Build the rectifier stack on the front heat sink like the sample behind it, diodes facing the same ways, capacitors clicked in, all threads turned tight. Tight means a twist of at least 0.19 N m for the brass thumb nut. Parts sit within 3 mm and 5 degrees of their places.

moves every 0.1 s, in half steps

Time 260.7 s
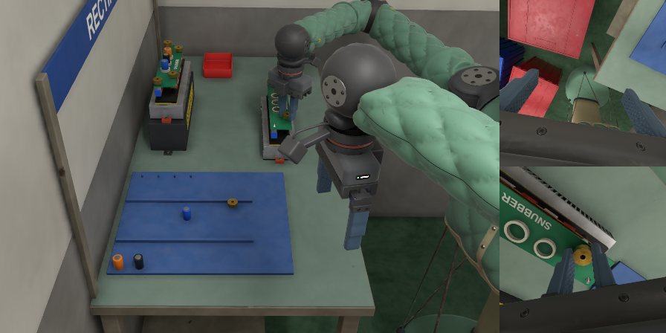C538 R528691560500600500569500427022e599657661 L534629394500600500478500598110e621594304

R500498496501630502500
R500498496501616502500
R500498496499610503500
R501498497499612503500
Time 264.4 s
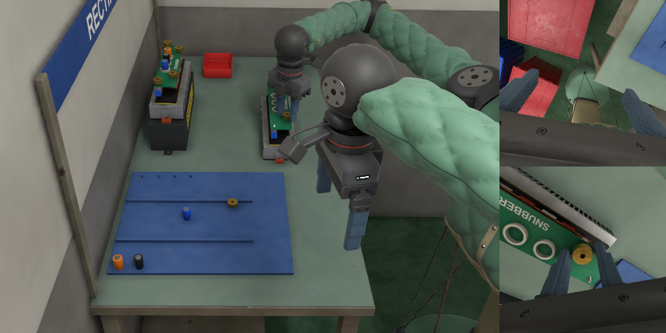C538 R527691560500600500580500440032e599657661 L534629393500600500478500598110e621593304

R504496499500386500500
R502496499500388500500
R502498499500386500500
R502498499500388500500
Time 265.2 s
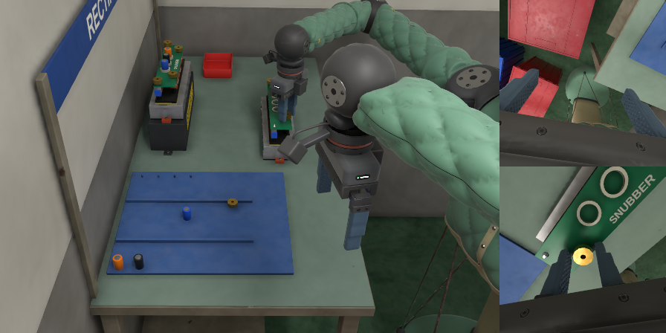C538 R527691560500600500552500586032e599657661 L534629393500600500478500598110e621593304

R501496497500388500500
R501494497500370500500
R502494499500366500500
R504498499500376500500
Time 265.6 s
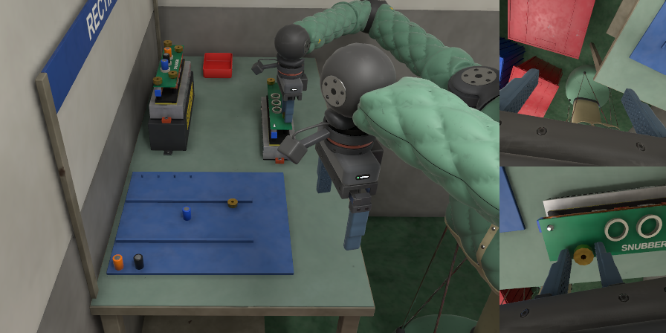C538 R527691560500600500474499597032e599656661 L534629393500600500478500598110e621593304

R504496499500398500500
R502496499500422500468
R502496499500456500500
R502496499500486500500
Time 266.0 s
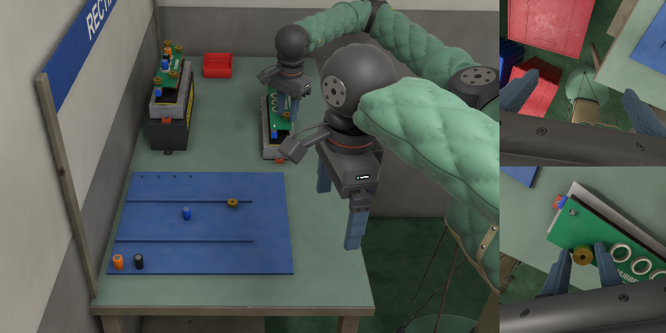C538 R527691560500600500427500568032e599656661 L534629393500600500478500598110e621593304

hold
R504496499502502499500
R504496499500524500500
R503496497500552500500
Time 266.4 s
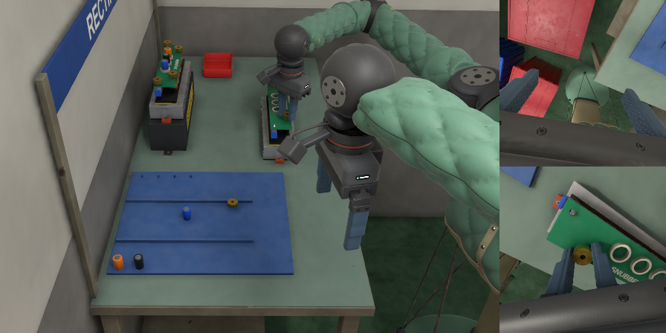C538 R527691560500600500430500571024e599657661 L534629393500600500478500598110e621593304

R504496499500580500500
R503496497500602500500
R503496497500610500500
R503498497500614500500
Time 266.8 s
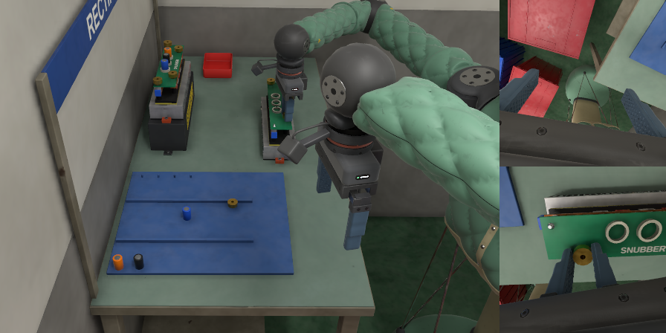C538 R527691560500600500480500598024e599657661 L534629394500600500478500598110e621593304

R503498497500614500500
R503498497500614500500
R503498497500614500500
R503498497500616500500
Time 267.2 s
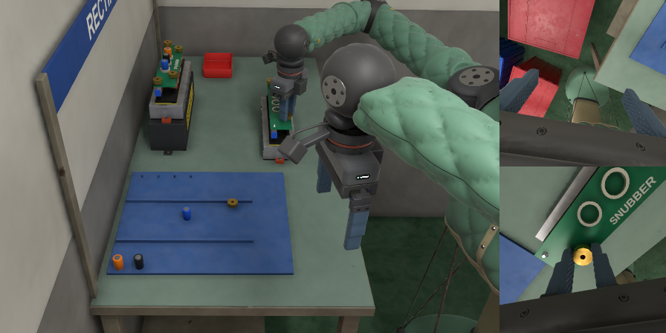C538 R527691560500600500567500574024e599657661 L534629394500600500478500598110e621594304

R503498497500614500500
R503498497501614502500
R503498497501612502500
R502498495500612500500
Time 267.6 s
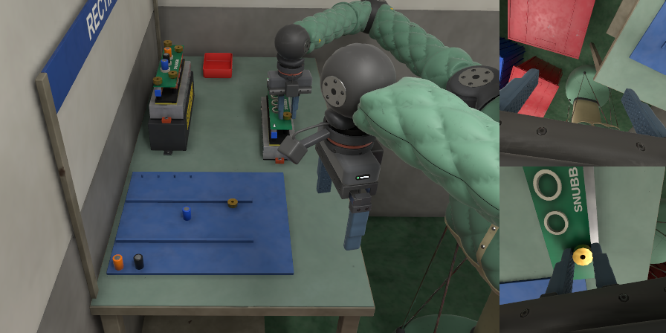C538 R527691560500600500600500502024e599657661 L534629393500600500478500598110e621594304

R502498495498616501500
R500498496498616501500
R500498496499616503500
R500498496501614502500
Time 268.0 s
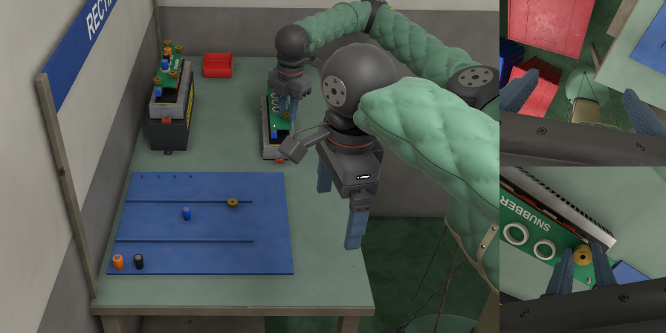C538 R528691560500600500568500427024e599657661 L534629394500600500478500598110e621594304

R500498496500614500500
R500498496501612502500e493496498 Le491502504
R501498497499612503500
R501498497499632503500
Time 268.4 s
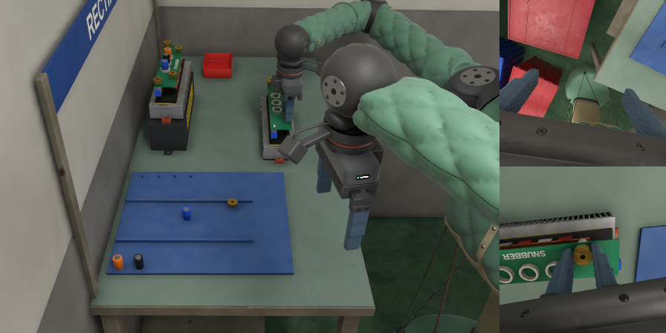C538 R528691560500600500514500401024e599656661 L534629394500600500478500598110e621594304

R501498497501638502500
R501498497500628500500
R501498497500616500500
R501498497501614502500
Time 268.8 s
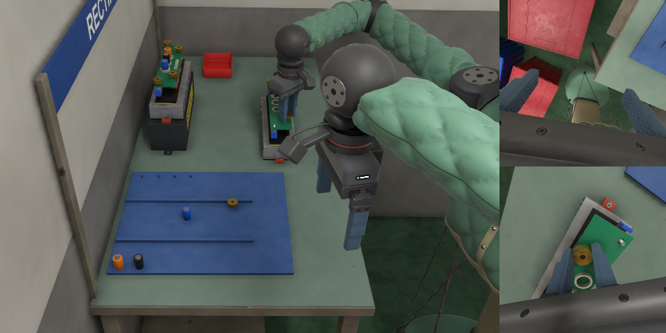C538 R528691560500600500422500438024e599656661 L534629393500600500478500598110e621594304

R501498497501616502500
R501498497500610500500
R501498497500596500500
R501498497500576500500
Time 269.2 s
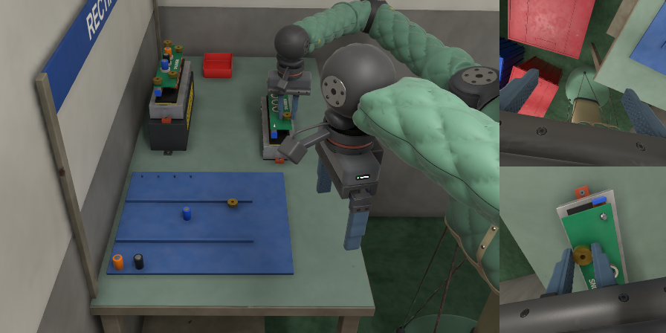C538 R527691560500600501401500512024e599657661 L534629394500600500478500598110e621594304

R501498497500544500500
hold
hold
hold
R502498499500498500510
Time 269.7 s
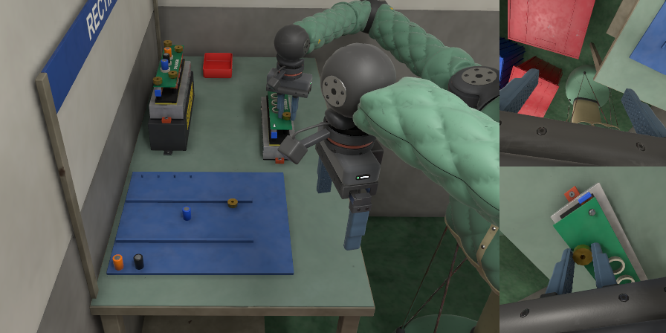C538 R527691560500600501405500532024e599657661 L534629393500600500478500598110e621594304

R502498499500498500508
hold
hold
R504496499500488500500
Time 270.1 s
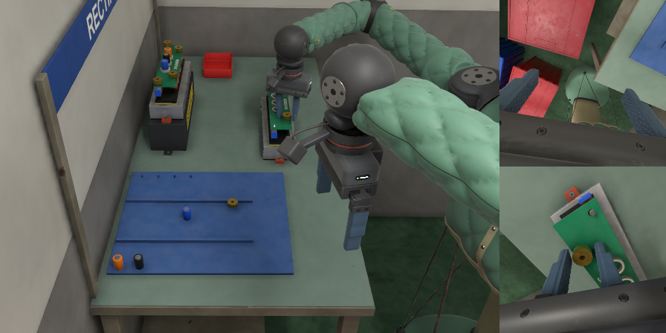C538 R527692560500600501405500531032e599657661 L534629393500600500478500598110e621594304

R503496497500462500500
R503496497500434500500
R502496499500408500500
R502496499500394500500
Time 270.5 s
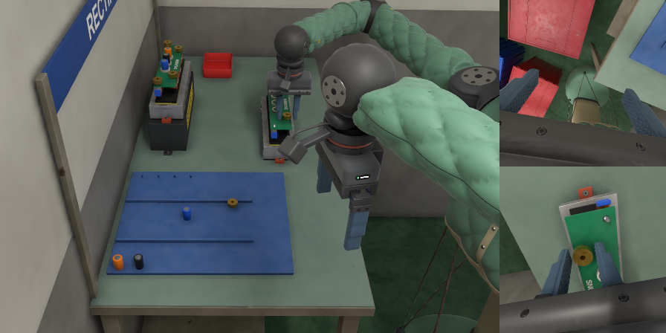C538 R527692560500600501400500496032e599657661 L534629393500600500478500598110e621594304

R502498499500390500500
R504498499500390500500
R502496499500388500500
R501496497500388500500
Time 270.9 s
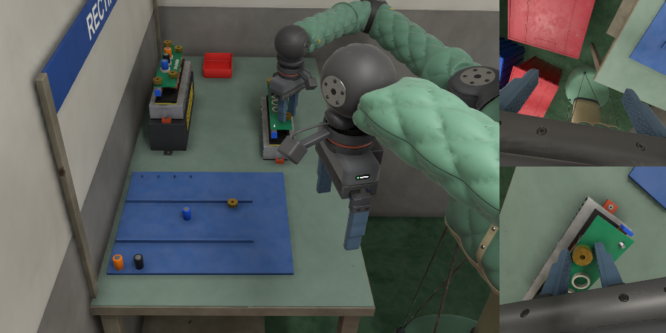C538 R527691560500600501442501419032e599657661 L534629394500600500478500598110e621594304

R501498497500386500500
R504498499500386500500
R504496499500388500500
R502496499500390500500
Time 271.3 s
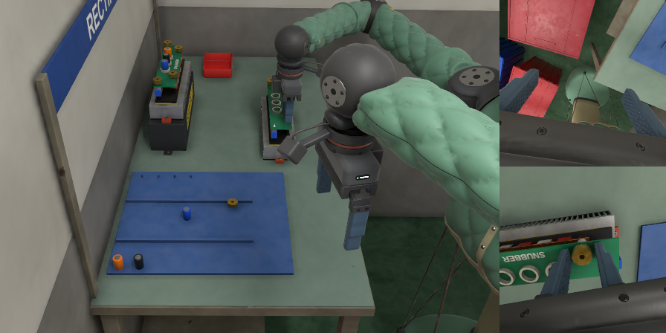C538 R527692560500600501520501402032e599657661 L534629393500600500478500598110e621594304

R502496499500386500500
R502496499500386500500
R502496499500388500500
R502498499500388500500
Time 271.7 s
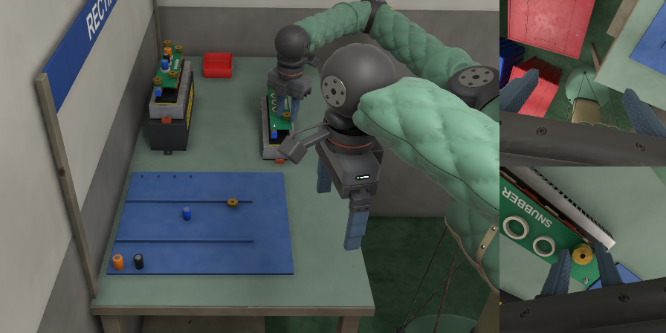C538 R527691560500600500586500450032e599657661 L534629393500600500478500598110e621594304

R504498499500390500500
R504496499500390500500
R502496499502386499500
R501496497502396499500e488500496
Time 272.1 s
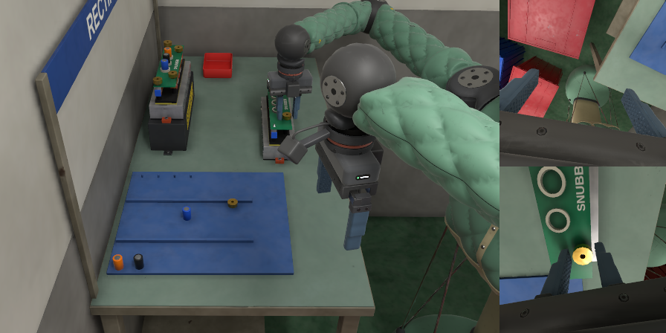C538 R527691560500600500596500528032e599657661 L534629393500600500478500598110e621594304

R501498497499412498500
R504498499500438500468
R504498499500472500500
hold
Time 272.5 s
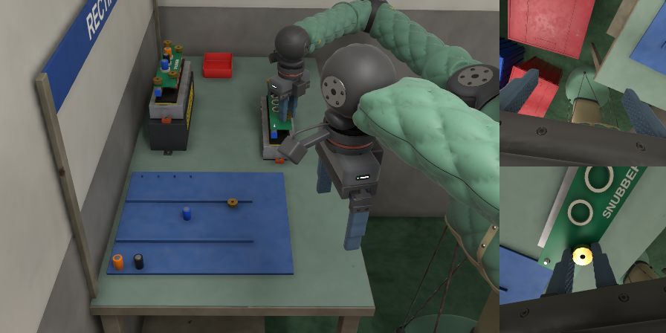C538 R528692560500600500573500568023e599656661 L534629394500600500478500598110e621593304

R501494497500500500500
R501494497500512500500
R501494497500538500500
R501494497501568502500
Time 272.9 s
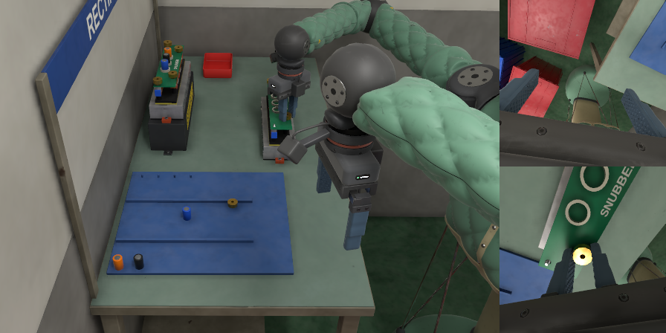C538 R528692560500600500577500564023e599656661 L534629394500600500478500598110e621593304

R502496499501592502500
R502496499500606500500
R502496499500610500500
R502496499501610502500
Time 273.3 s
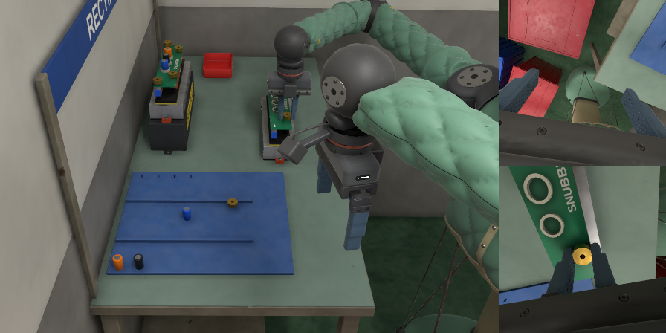C538 R527692560500600500599500490022e599656661 L534629393500600500478500598110e621593304

R502496499501608502500
R502496499501610502500
R502496499501608502500
R504496499501610502500
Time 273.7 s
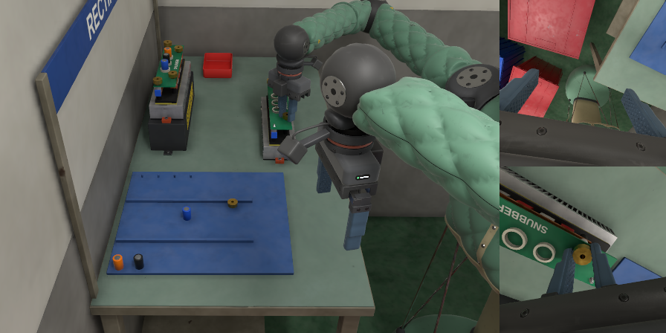C538 R527692560500600500570500428022e599656661 L534629393500600500478500598110e621593304

R504496499500612500500
R503496497500610500500
R503496497500608500500
R503496497500604500500
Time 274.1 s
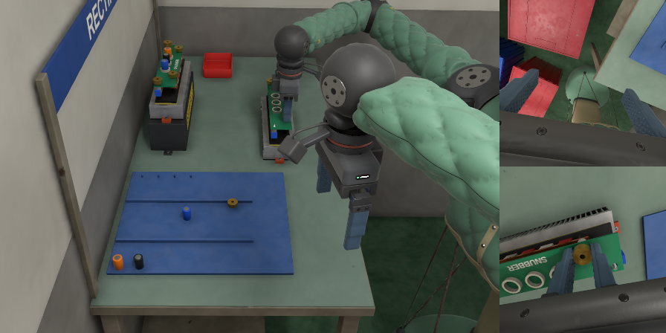C538 R527692560500600500496500400022e599656662 L534629394500600500478500598110e621593304

R503496497500596500500
R503496497500582500500
R503496497500568500500
R503496497500560500500
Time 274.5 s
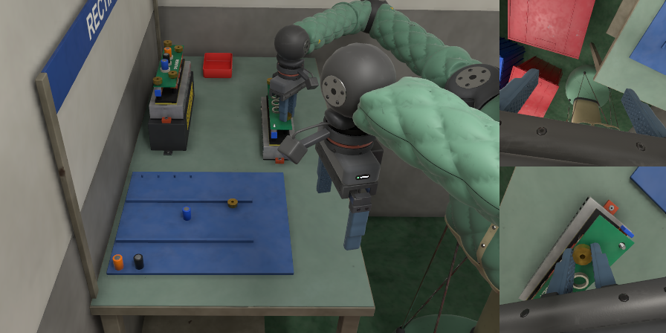C538 R527692560500600500437500422022e599657661 L534629394500600500478500598110e621593304

R503496497500550500500
R503496497500540500500
R501496497500532500500
R501496497500524500500
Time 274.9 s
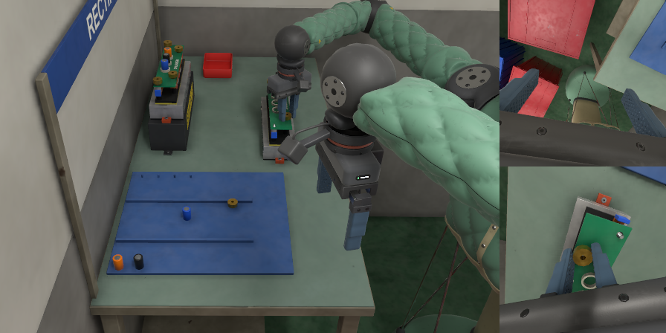C538 R528692560500600500414500448024e599657661 L534629393500600500478500598110e621593304

hold
hold
hold
R501496497499502503510
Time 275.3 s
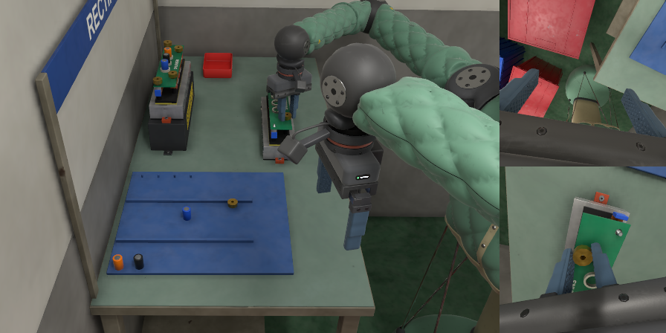C538 R528692560500600500412500453024e599657661 L534629394500600500478500598110e621593304

R501496497501502502509
R501496497500500500500
hold
hold
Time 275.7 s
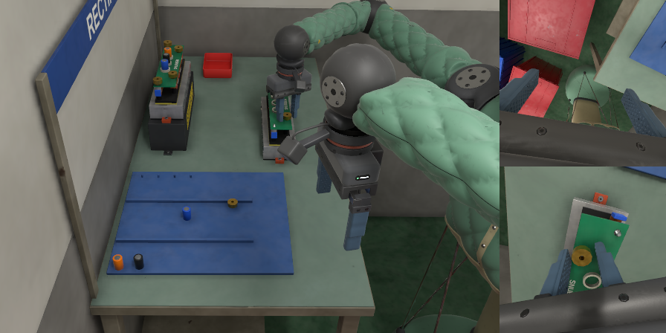C538 R527692560500600500412500453033e599657661 L534629393500600500478500598110e621593304

hold
R503492501
R502482499
R501470497500498500500
R500462494500494500500
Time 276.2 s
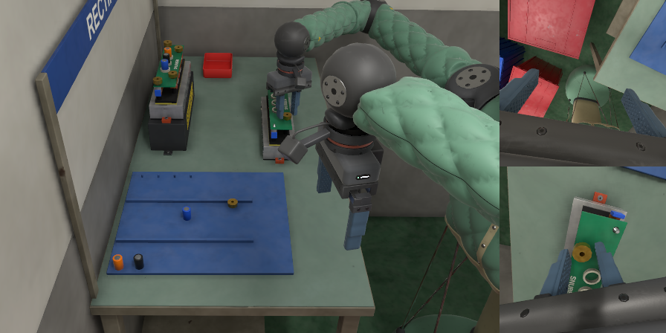C538 R527689560500600500412500453033e598657661 L534629394500600500478500598110e621593304

R496462484500482500500
R486478469501462502500
R478492453501442502500
R471496440500428500500
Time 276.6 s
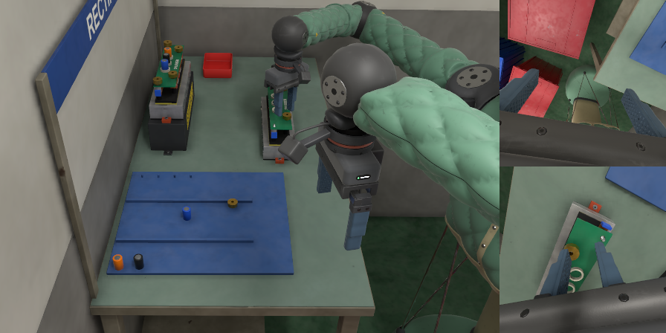C538 R524684554499600500427500432033e589661657 L534629393500600500478500598110e621593304

R465496430500420500503
R463498426500418500500
R465498426500416500500e401536437
R465496426501416502500e407532437
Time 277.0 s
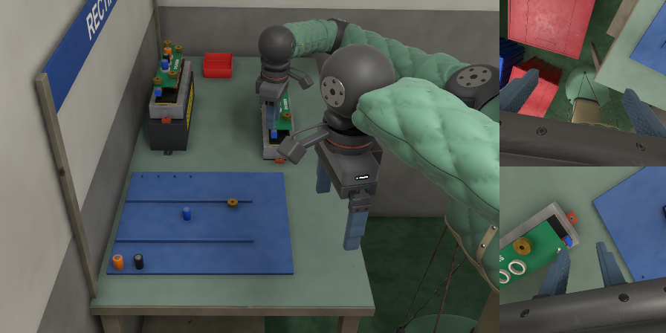C538 R516684539500600500479500402036e568670646 L534629393500600500478500598110e621593304

R464496428501418502500
R466498427501418502500
R464496428500418500500
R465496430500418500500e432504438
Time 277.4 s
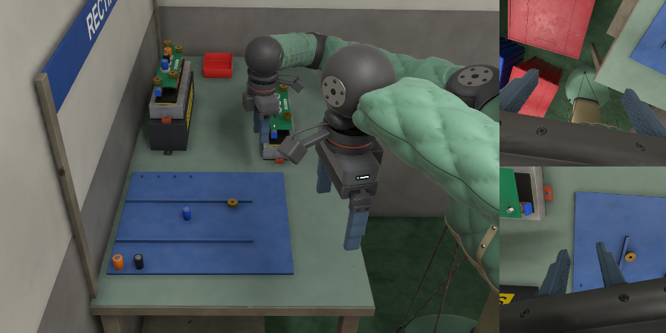C538 R508684524500600500538500408036e551676632 L534629393500600500478500598110e621593304

R464502428500418500500e440464450
R467510429499420503500e453434462
R467526429499418503500e457446461
R464548428498416501500e453486449
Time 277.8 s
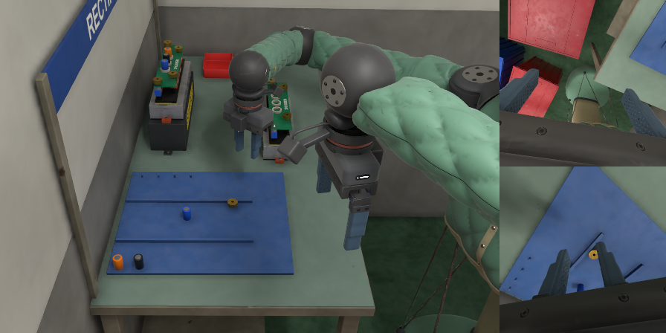C538 R500687509499600500584501445036e540665623 L534628393500600500478500598110e621592304

R466568434500420500500e455524444
R470570445500430500500e464540451
R479556457499444503500e474530461
R491540476499464503500e484524476
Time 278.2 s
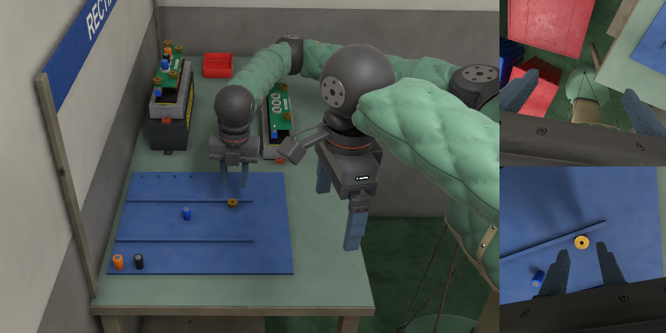C538 R493702497500600500600500494036e533671614 L534629393500600500478500598110e621593304

R496514489498484501500e491508486
R499502496500494500500e495508491
R502498499e495506493
hold
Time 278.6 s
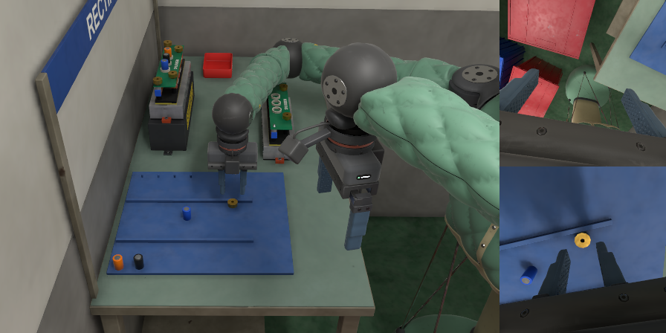C538 R493704495500600500600500502036e532671613 L534628393500600500478500598110e621592304

hold
R501498502
R501502502
R503510501
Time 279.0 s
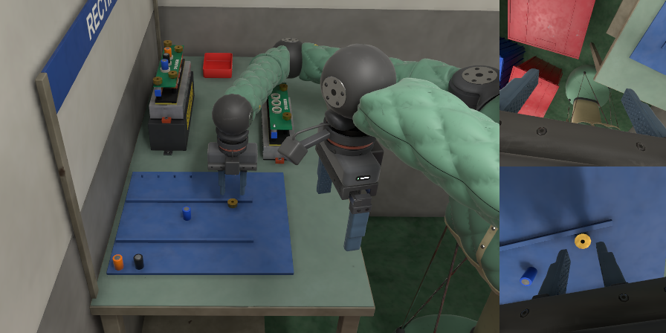C538 R493704495500600500600500502036e532672613 L534629393500600500478500598110e621593304

R503520501
R503530501
R501534502
R503532501
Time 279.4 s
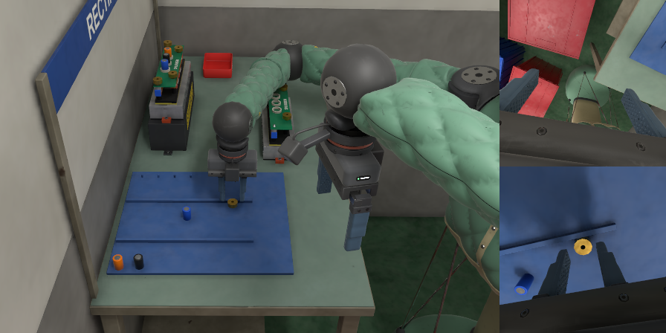C538 R492709495499600500600501502036e533674613 L534628393500600500478500598110e621593304

R504534500499500498500
R499496503500500500500
hold
R501498502 L501494504
